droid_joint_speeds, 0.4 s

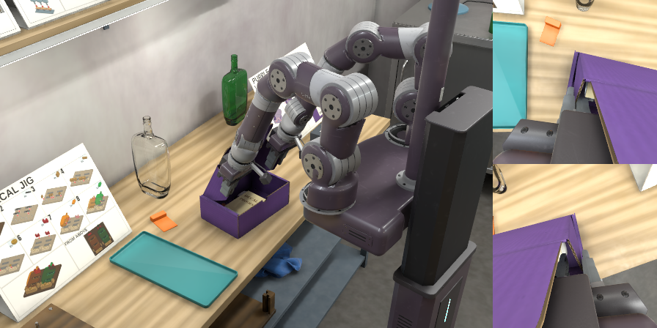R joints -26 -7 88 69 -50 13 76, 425 -57 926, 39 0 -92, -5 -100 -1, 28. L joints -8 -13 90 76 -41 5 50, 427 150 927, 40 0 -92, 3 -100 2, 6. Torso joints 779. Base. Camera -548 1128 1882, 57 -62 -53, -74 -67 -1

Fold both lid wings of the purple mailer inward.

[0.03, 0.15, -0.73, 0.67, 0.47, -0.02, -0.50, 0.65, 0.00, 0.01, 0.00, 0.00, 0.00, 0.00, 0.00, 1.00, 0.000, 0.000, 0.000, 0.000]
